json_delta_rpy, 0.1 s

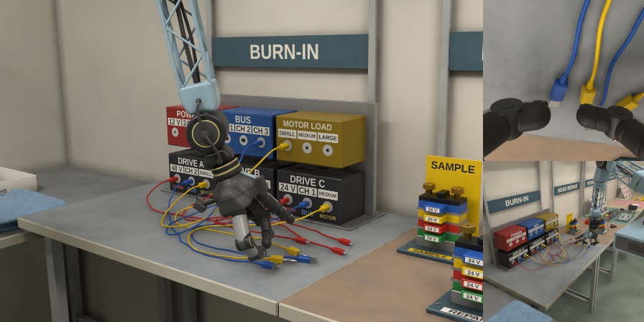R 681 -335 887, 30 -26 -92, 84 54 12, 22, tips 0 -24 158, 30 125 157, 0 22 160, -30 123 159. Camera -127 -1266 1330, 62 76 -20, 77 -63 -3

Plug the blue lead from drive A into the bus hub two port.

{"arm": {"position": {"x": 0.1, "y": 0.3, "z": -7.8}, "rotation": {"roll": 0.0, "pitch": 0.0, "yaw": 0.3}}}
